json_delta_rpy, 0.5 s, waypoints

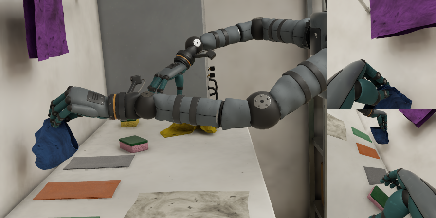R 544 -189 148, 18 12 -98, 66 73 21, 81, tips 15 -1 124, 21 94 126, 4 95 125, -12 95 122, -27 94 107. L 762 223 206, 84 -23 -49, -54 -44 -72, 2, tips 16 -34 126, 26 -50 126, 5 -51 127, -13 -48 122, -27 -49 110. Camera 380 1201 401, 13 -97 -19, -99 -11 -8

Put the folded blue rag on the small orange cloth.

{"right": {"position": {"x": 0.5, "y": -0.5, "z": -54.0}, "thumb": {"thumb_x": 0.0, "thumb_y": 0.1, "thumb_z": 0.0}, "index": {"index_x": 0.0, "index_y": 0.2, "index_z": 0.0}, "ring": {"ring_x": 0.0, "ring_y": 0.2, "ring_z": 0.0}, "little": {"little_x": -0.1, "little_y": 2.2, "little_z": -1.1}}, "left": {"position": {"x": -4.2, "y": -2.2, "z": -64.5}, "rotation": {"roll": -0.1, "pitch": 0.2, "yaw": 0.2}, "grip": 0.00, "thumb": {"thumb_x": 1.7, "thumb_y": -26.3, "thumb_z": -9.5}, "index": {"index_x": -5.6, "index_y": 12.9, "index_z": -5.4}, "middle": {"middle_x": 0.2, "middle_y": 8.0, "middle_z": -4.1}, "ring": {"ring_x": 0.4, "ring_y": 1.1, "ring_z": -0.7}, "little": {"little_x": 0.0, "little_y": 0.1, "little_z": 0.0}}}
